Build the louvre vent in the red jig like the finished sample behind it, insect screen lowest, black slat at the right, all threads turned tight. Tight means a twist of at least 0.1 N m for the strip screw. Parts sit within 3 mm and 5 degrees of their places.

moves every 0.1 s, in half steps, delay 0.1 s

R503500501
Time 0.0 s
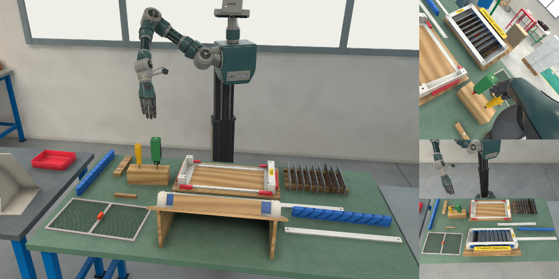C525 R428656658500600499524499403096t515488623i521606624m504606625r487607622l472604602e423562750

B500499500
B501495500
B502489500
B503484500
B504479499
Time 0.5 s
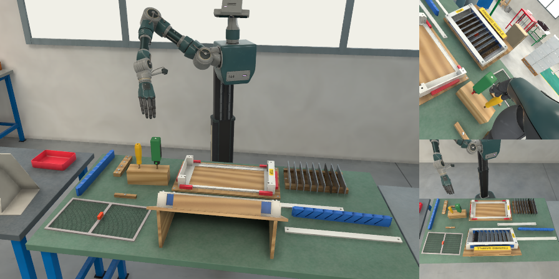C525 R426656658500600499524499403096t515488623i521606624m504606625r487607622l472604602e420562748

B505474499
B505469499
B506465500
B507461499
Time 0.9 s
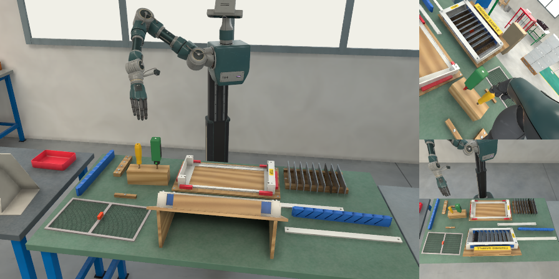C525 R415656653500600499524500403096t515488623i521606624m504606625r487607622l472604602e409562743

B507458499
B507456499
B508454499
B509452499
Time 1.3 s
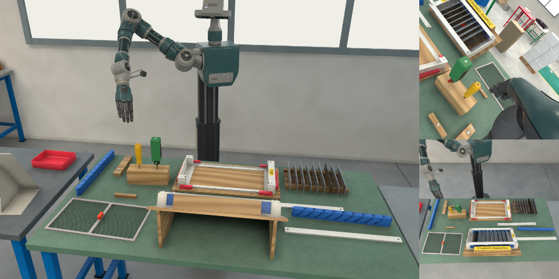C525 R399656646500600500524500403096t515488623i521606624m504606625r487607622l472604602e392562736

B509450499
B509450499
B508450499
B508451499
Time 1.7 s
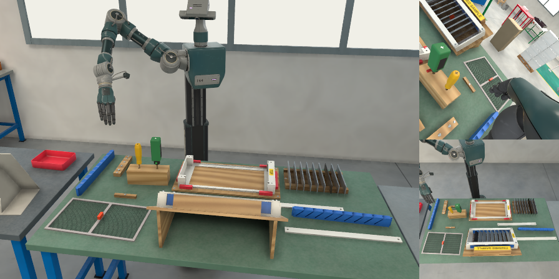C525 R380656638500600500523500403096t515488623i521606624m504606625r487607622l472604602e373562728

B508452499
B508455499
B508457499
B507460499
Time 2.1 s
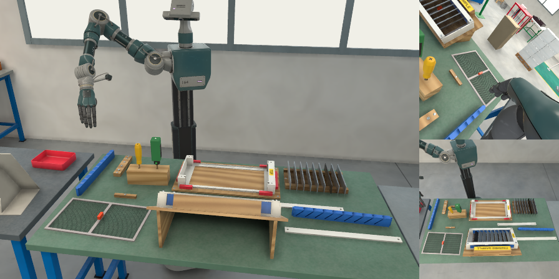C525 R361656630500600500523500403096t515488623i521606624m504606625r487607622l472604602e356562721

B506463499
B506468499
B505472499
R504498500 B504477499
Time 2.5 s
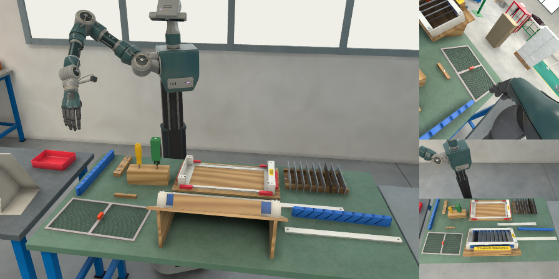C525 R347656625500600500523500403096t515488623i521606624m504606625r487607622l472604602e343562716

B503481500
B503486500
B502492500
hold
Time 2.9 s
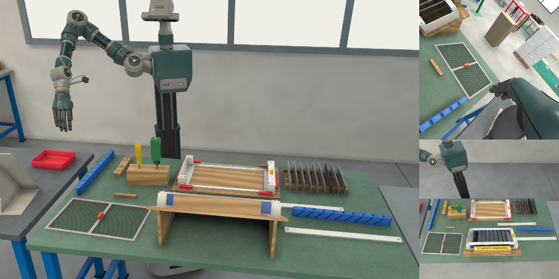C525 R341656622500600500523500403096t515488623i521606624m504606625r487607622l472604602e337562713

hold
hold
hold
hold
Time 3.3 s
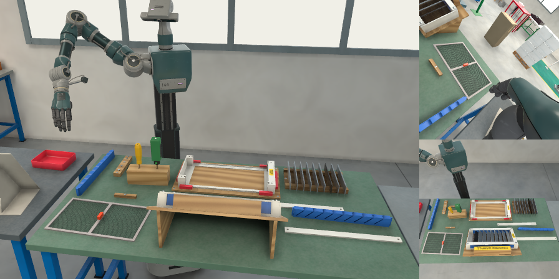C525 R341656622500600499523500403096t515488623i521606624m504606625r487607622l472604602e337562713

hold
hold
hold
R503502501
